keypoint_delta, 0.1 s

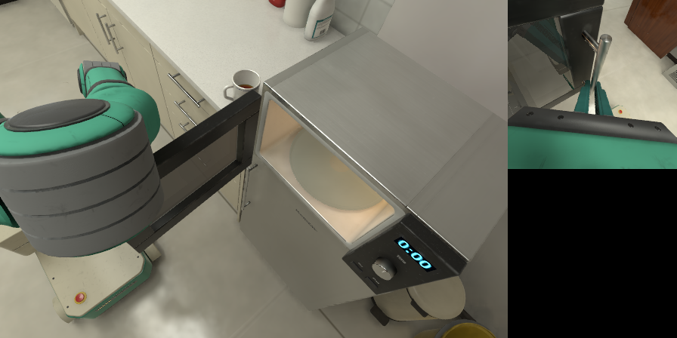R -240 593 219, 6 70 -71, -100 0 -8, 12. Camera 1556, 7 86 50, 100 -9 0

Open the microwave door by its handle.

R486500536465506503489506510
